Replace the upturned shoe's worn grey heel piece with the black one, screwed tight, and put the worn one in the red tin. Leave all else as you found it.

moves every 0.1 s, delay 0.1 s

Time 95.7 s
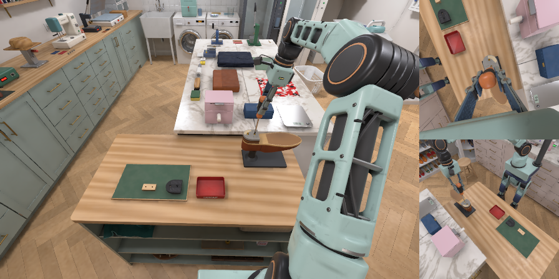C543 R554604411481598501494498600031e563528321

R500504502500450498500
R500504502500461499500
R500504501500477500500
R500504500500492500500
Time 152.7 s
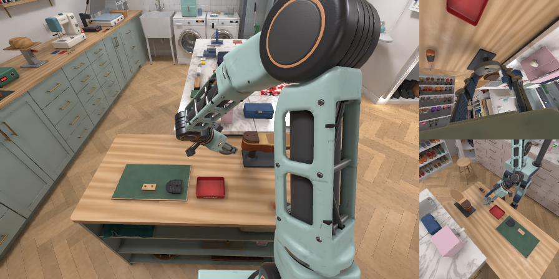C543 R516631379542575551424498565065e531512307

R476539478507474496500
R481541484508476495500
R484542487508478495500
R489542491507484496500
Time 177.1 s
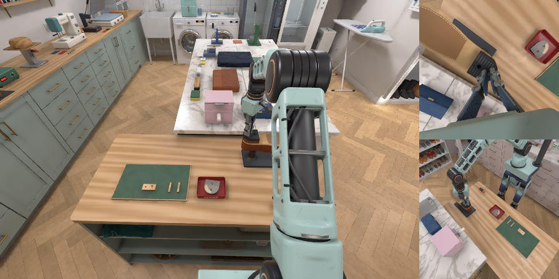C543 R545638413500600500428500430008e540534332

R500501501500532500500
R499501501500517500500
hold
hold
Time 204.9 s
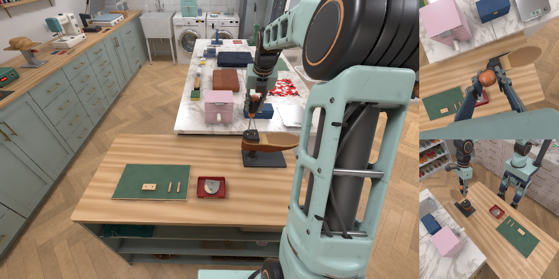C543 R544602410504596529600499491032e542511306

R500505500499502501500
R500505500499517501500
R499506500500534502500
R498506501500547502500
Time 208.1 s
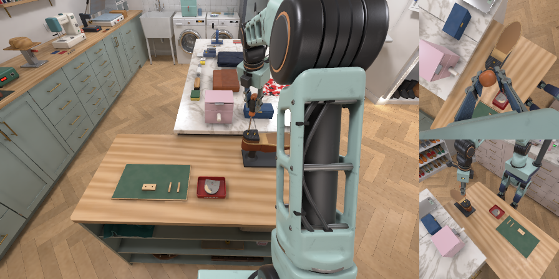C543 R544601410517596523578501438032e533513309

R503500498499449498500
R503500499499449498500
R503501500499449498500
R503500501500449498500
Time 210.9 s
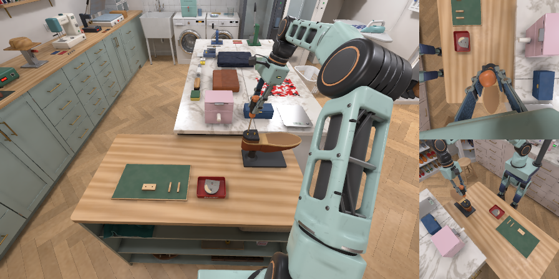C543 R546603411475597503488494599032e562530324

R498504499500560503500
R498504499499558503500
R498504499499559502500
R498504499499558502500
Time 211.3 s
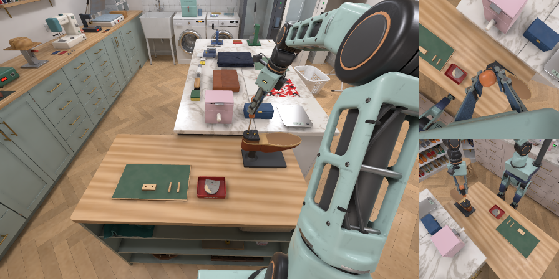C543 R545603410483596523570495572032e557516310

R498504500499557503500
R498504500499555503500
R498504500499554503500
R498504501500554503500
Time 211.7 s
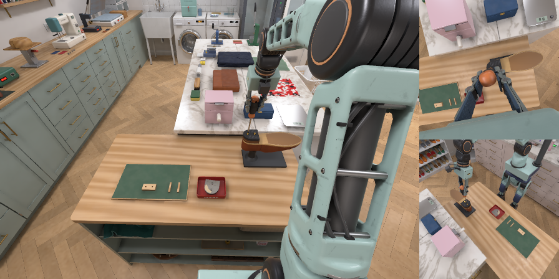C543 R545603410503596529600498495032e543510305

R498505501500557503500
R498505502500558503500
R499505503500560503500
R499505503500559503500
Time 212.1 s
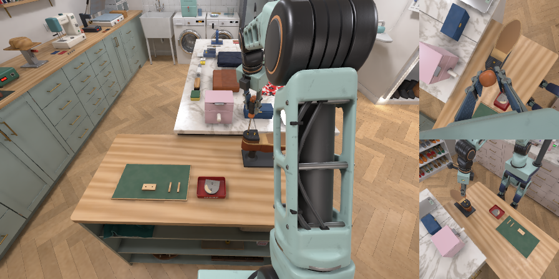C543 R544603410521596518561502421032e532514311

R500504503501558503500
R500504503501559502500
R501504503501560502500
R501504502501558502500
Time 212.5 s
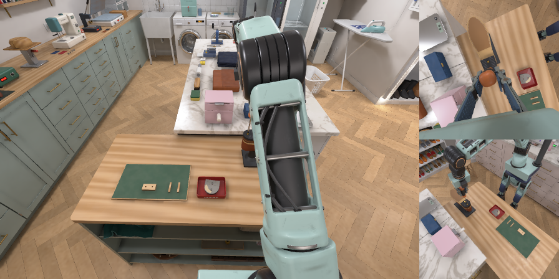C543 R544603412523597497477502403032e525527324

R502504502501549501500
R501504502500539501500
R500504501500523500500
hold
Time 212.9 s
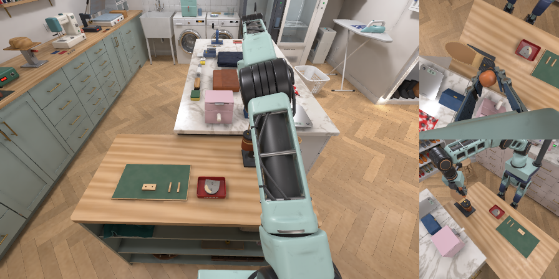C543 R545603412514598484421501438032e529541336

hold
R500504501500500499500
R501503501
R501497501
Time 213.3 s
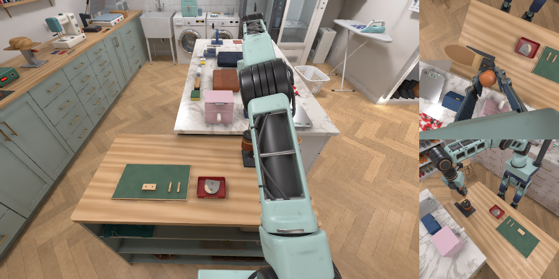C543 R544603412514598484420501440032e529542336

R500491501500499499500
R500491500500492499500
R498496499500482499500
R498499498500467499500
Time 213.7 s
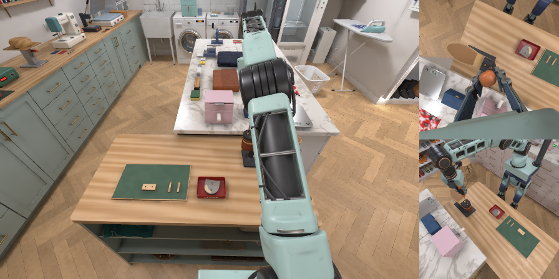C543 R545601412516598485425502434032e529542336

R498499498500455498500
R498499497500449497500
R499499497500447497500
R499500497499444498500
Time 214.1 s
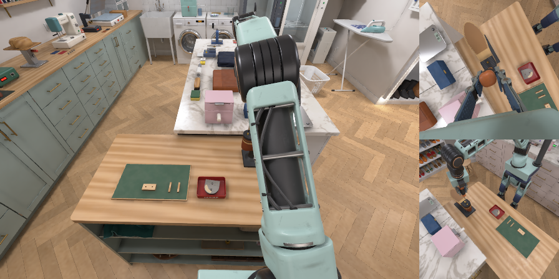C543 R544601411525597499484503401032e524529326

R500500496499444498500e515470468
R501500496499444498500e520473470
R502499497499446498500e521479474
R502500498499446498500
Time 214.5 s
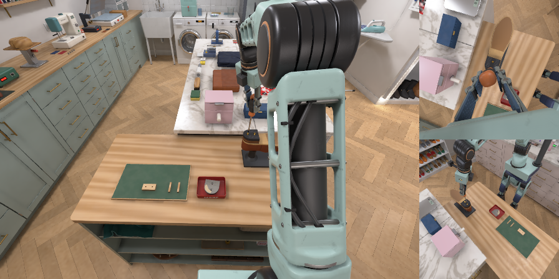C543 R544601410520596519563502423032e529515312

R502501498499447498500
R503500499500447497500
R503500499500449497500
R503500500499448498500
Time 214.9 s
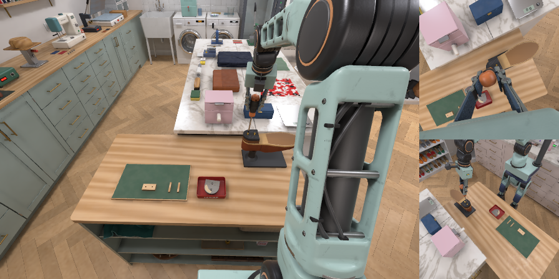C543 R545601409504596529600499491032e539510305

R503500501499448498500
R504500501499447497500
R503501501500446497500
R502501502500444498500
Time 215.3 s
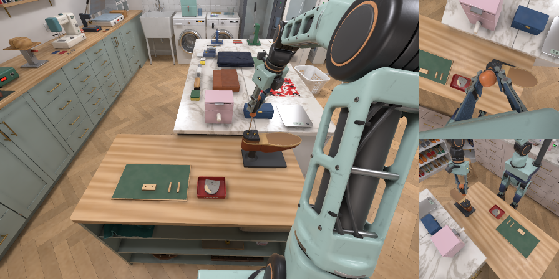C543 R546601409486596524577496564032e551512307

R502501503499445498500
R501501503500446497500
R500501503500445497500
R499500503500444497500
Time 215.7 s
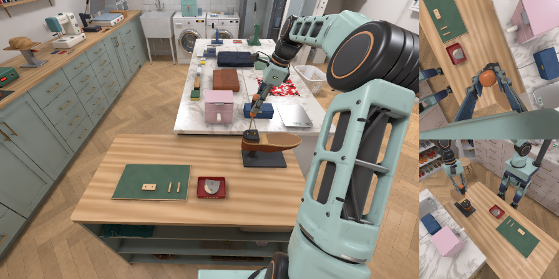C543 R547601410476597506503495600032e560523317

R498501504500447498500
R498501503500459498500
R499500501500471498500
R500499500500484499500
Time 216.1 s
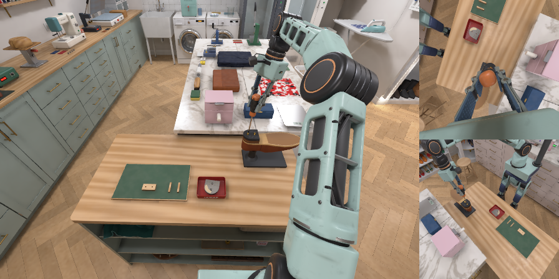C543 R546601412480598490438496578032e559537330

hold
R500500500
hold
R500500500
R500505500
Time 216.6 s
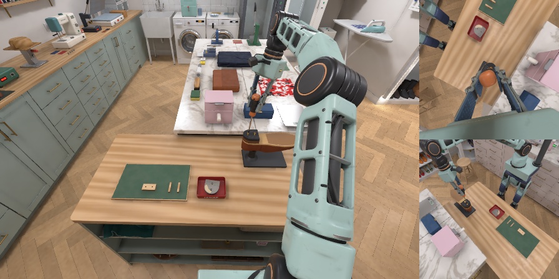C543 R546601412482598488431496572032e558540333

R500509500
R500507500500500501500
R500504500500502501500
R500504500500510500500
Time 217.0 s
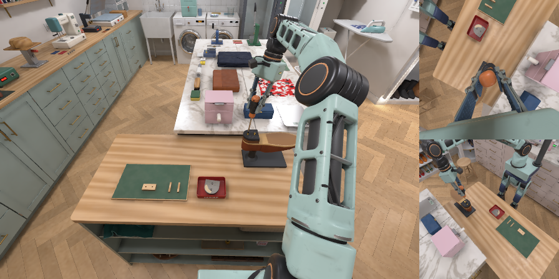C543 R546603412481598488431495572032e559540333

R500504500500521501500
R500504499500537502500
R500504499500551502500
R499504498500558502500
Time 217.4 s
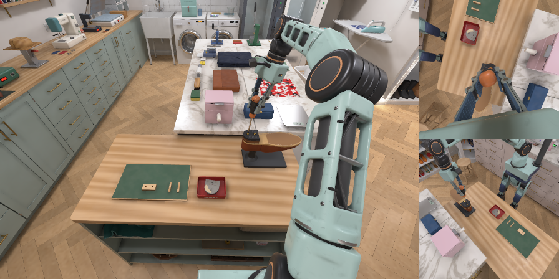C543 R546603412477597495457494590032e561534327

R499504498500560502500
R499504499500559503500
R498504499500560503500
R497504499499560502500
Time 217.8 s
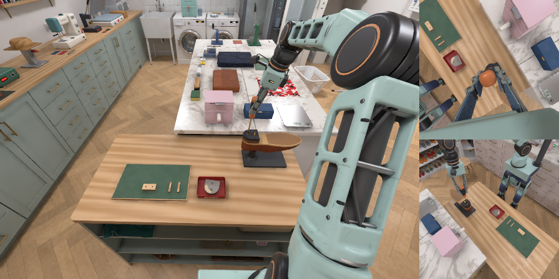C543 R546603410478596517542494591032e558518313

R497504499499559502500
R498504500499557503500
R498504500499555504500
R498504501499555503500
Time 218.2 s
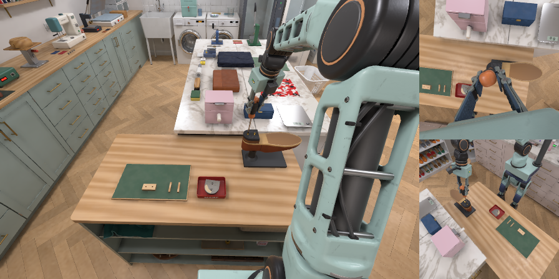C543 R545603410496595529597496526032e545511305

R497504501500555503500
R498505501500557503500
R498505502500558504500
R499504502500558504500
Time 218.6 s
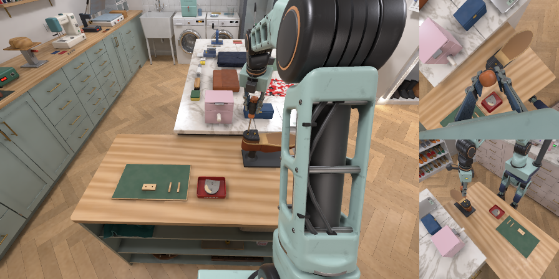C543 R544604410516596524584500445032e533512309

R499504503501559503500
R500504503501560502500
R500504503501559502500
R501504503501558502500
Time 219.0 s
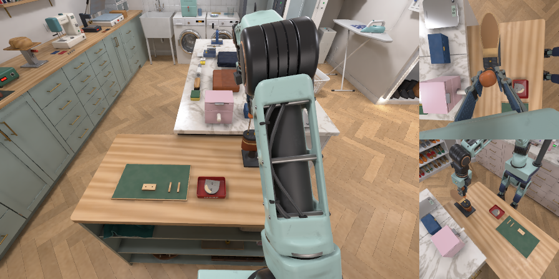C543 R544604411525597505510502400032e524523321

R502504502501558502500
R501504502501551501500
R501504501501539500500
R501504501500522500500
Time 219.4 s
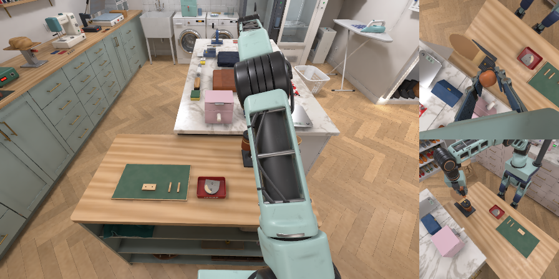C543 R544604412517598486433501426032e526539334

hold
hold
hold
R500497500
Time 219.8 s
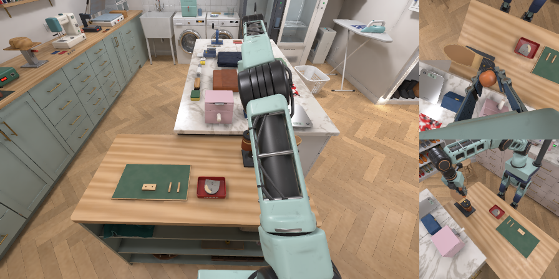C543 R545604412513598483420501440032e529543337

R500491500500499499500
R500490500500492499500
R498495499500482499500
R498500499500467498500
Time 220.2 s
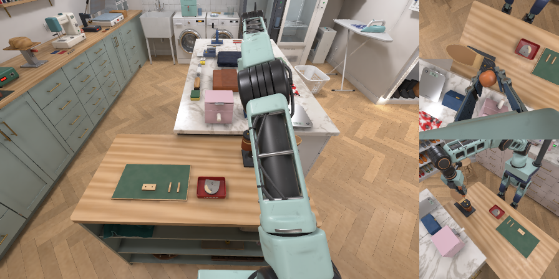C543 R545601412515598484423501436032e528542336

R498500498500455498500
R498499497500448498500
R499499497500446498500e501462467
R499499497500445498500
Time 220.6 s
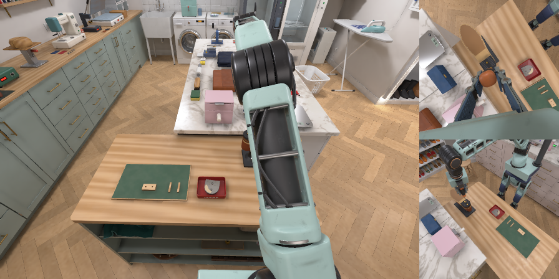C543 R544601411524597497475503403032e523529326

R500499496499445497500
R501500496499446497500
R502501497499445498500
R502500498499446498500
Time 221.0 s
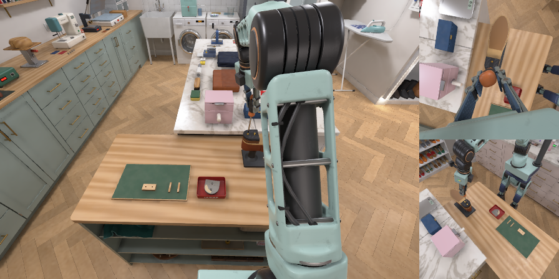C543 R544601410522596517555502417032e528515312

R502500498499446498500
R502500499499448498500
R504500499499449498500
R504500500500449497500
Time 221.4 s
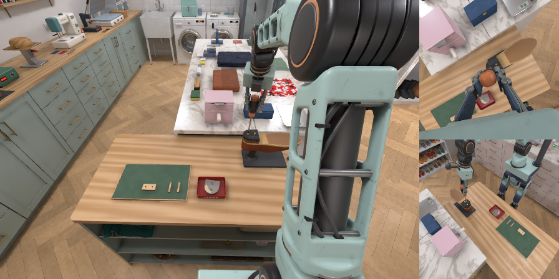C543 R545602409506596528598499481032e538510305

R503500500500448497500
R502500501499447498500
R503501503499446498500
R503501503500444498500
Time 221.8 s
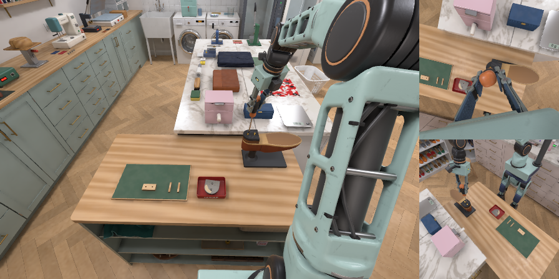C543 R546601409488596525583496556032e550512307

R502501503500444497500
R500500503500444497500
R499501503500445497500
R500501503500445498500
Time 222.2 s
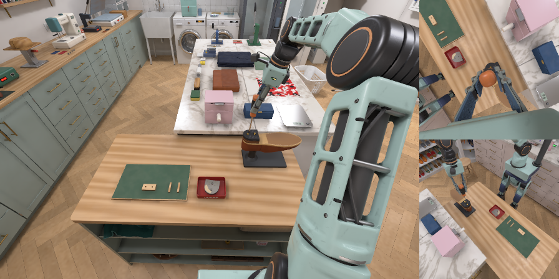C543 R546601411476597509514495599032e559523317

R499501503500448498500
R498500502500458498500
R498500501500470498500
R500500500500484499500
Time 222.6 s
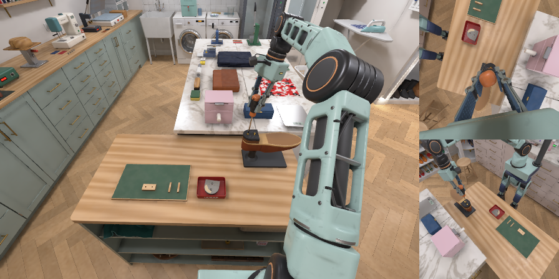C543 R546602412479597491442495581032e559537330

hold
hold
hold
R499505501
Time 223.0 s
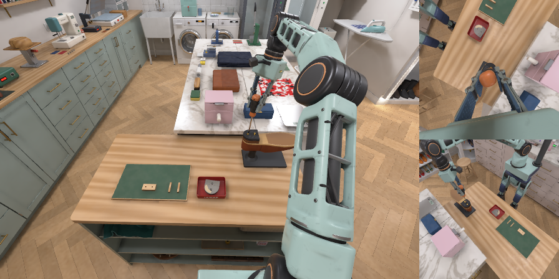C543 R546602412481598488431496572032e558540332

R499509501
R500507500
R501504500500502500500
R501504500500510501500
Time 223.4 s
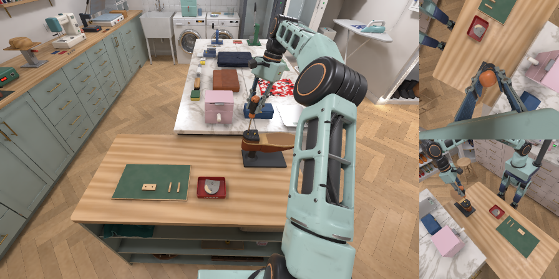C543 R546604412481598488431496572032e558540333

R501504500500521501500
R501504499500537501500
R500504498500551502500
R499504498501558502500
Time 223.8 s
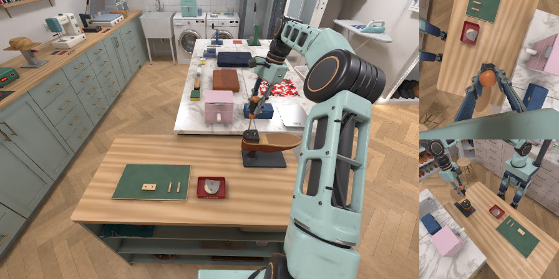C543 R546604412477597495457495590032e560534328

R499504498500559502500
R499504499499560503500
R499504499500560503500
R498504499500559502500
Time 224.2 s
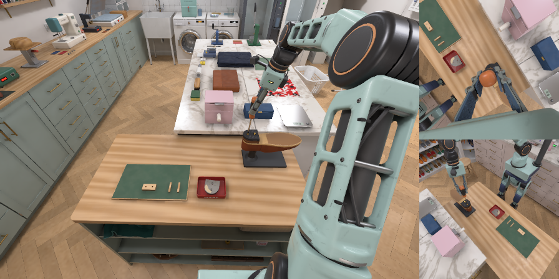C543 R546604411478596517543494590032e557518313

R497504499499558502500
R498504500499558503500
R498504500499555504500
R498504500500554504500
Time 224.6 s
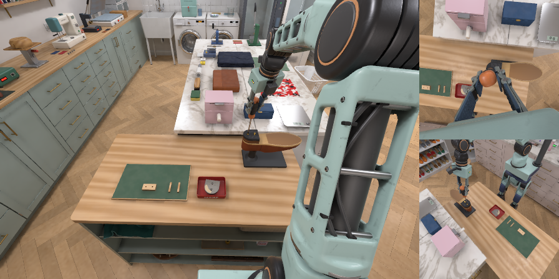C543 R545604410496595530597496525032e544511306

R497504500500555503500
R498504501500556503500
R498504502500558504500
R499504503500559504500
